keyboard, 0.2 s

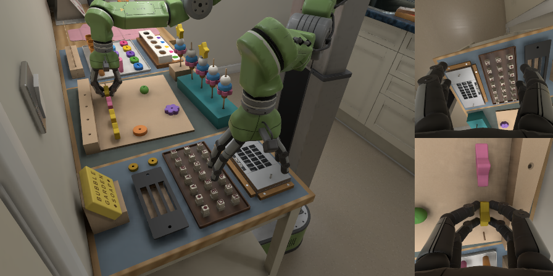R -346 532 905, -11 99 -4, -93 -12 -35, 12, tips 18 -13 148, 18 16 147, -18 14 148, -18 -14 148. L 95 429 432, 0 100 0, -99 0 -16, 126, tips 18 74 147, 18 -74 147, -18 -74 147, -18 74 147. Base. Camera 576, 1 64 77, 100 -2 0

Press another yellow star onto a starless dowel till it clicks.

R> r2 w1 x12 thumb 0 23 -15 index 0 -32 -23 middle 0 -32 -23 ring 0 32 -23
